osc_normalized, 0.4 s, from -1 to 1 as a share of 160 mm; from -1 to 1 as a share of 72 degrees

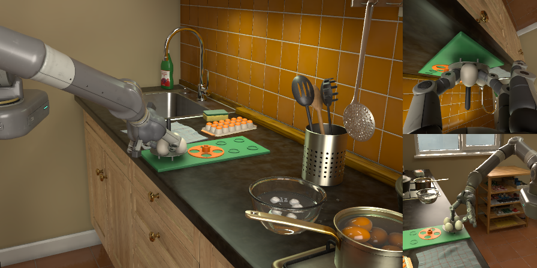R 515 60 64, 29 67 -68, -92 40 1, 37, tips 0 -33 176, 30 102 174, 0 28 178, -30 103 174. Base. Camera 584 -1237 514, 4 95 -30, 100 -4 1

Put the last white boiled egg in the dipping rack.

[-0.001, 0.001, -0.022, 0.000, 0.000, 0.000, 0.45, 0.000, -0.063, 0.010, 0.000, -0.024, 0.019, 0.000, 0.081, 0.016, 0.000, -0.022, 0.019, 0.000, 0.000, 0.000]
